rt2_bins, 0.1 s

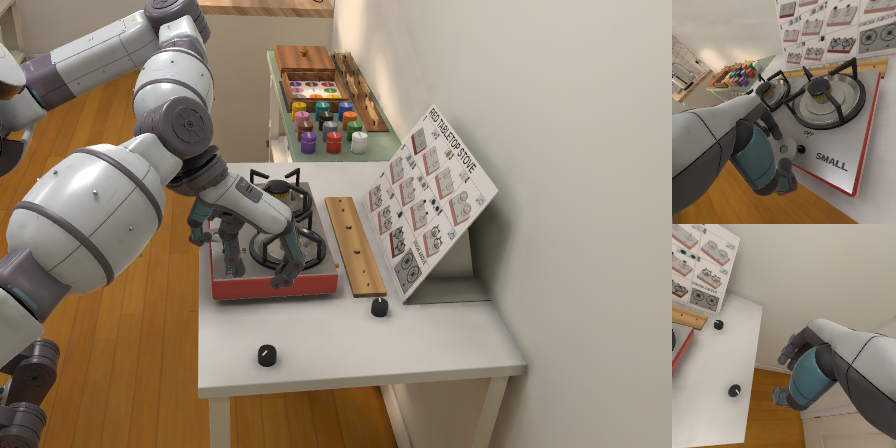R 654 -385 238, 0 0 -100, 94 -35 0, 43, tips 22 26 153, 33 90 154, 9 89 154. L 594 -66 92, 0 0 -100, -65 -76 0, 22, tips 24 -29 133, 25 -87 135, 9 -55 81. Base. Camera 576 -1195 843, 19 82 -53, 98 -18 8

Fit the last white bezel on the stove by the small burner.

0 128 128 128 128 128 128 164 128 128 128 128 128 128 128 128 128 132 125 126 129 127 128 240 128 128 128 128 128 128 128 128 128 128 128 128
